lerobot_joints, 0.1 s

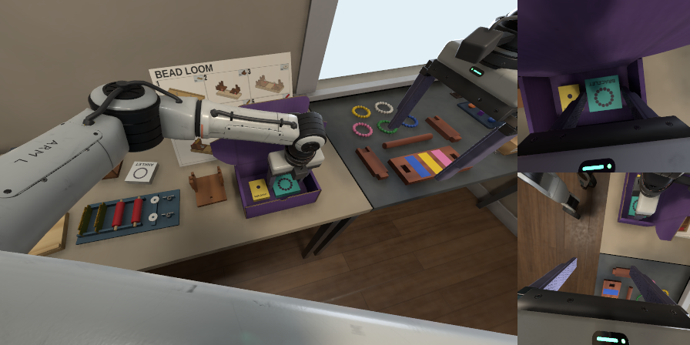R joints 114 51 -104 101 106 -93 -65, 456 -261 1063, 0 0 -100, 92 39 0, 128. L joints 79 3 -101 77 69 -79 102, 490 -21 830, 19 8 -98, 39 -92 0, 86. Torso joints 395. Base. Head 8 55. Camera 142 11 1354, 57 8 -81, 15 -99 0
{"right_j1.pos": 114.4, "right_j2.pos": 51.5, "right_j3.pos": -103.5, "right_j4.pos": 101.1, "right_j5.pos": 105.8, "right_j6.pos": -92.8, "right_j7.pos": -64.5, "right_grip.pos": 100, "left_j1.pos": 78.9, "left_j2.pos": 2.8, "left_j3.pos": -101.0, "left_j4.pos": 77.4, "left_j5.pos": 69.4, "left_j6.pos": -78.9, "left_j7.pos": 102.2, "left_grip.pos": 67, "t1.pos": 394.9, "forward.pos": 0.0, "left.pos": 0.0, "turn_left.pos": 0.0, "pan.pos": 8.4, "tilt.pos": 54.6}

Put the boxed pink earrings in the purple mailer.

{"right_j1.pos": 114.3, "right_j2.pos": 51.5, "right_j3.pos": -103.6, "right_j4.pos": 101.3, "right_j5.pos": 105.6, "right_j6.pos": -92.6, "right_j7.pos": -64.5, "right_grip.pos": 100, "left_j1.pos": 82.9, "left_j2.pos": 3.9, "left_j3.pos": -99.1, "left_j4.pos": 80.6, "left_j5.pos": 72.6, "left_j6.pos": -82.0, "left_j7.pos": 102.7, "left_grip.pos": 67, "t1.pos": 396.6, "forward.pos": 0.0, "left.pos": 0.0, "turn_left.pos": 0.0, "pan.pos": 8.3, "tilt.pos": 54.6}
